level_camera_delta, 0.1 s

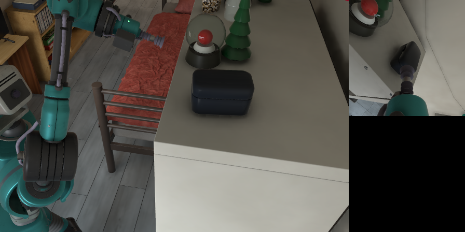R -14 316 550, 93 37 -4, 33 -87 -35, 40. Camera 1901, 2 68 73, 100 -3 0

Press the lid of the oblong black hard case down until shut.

R497500502500500500500
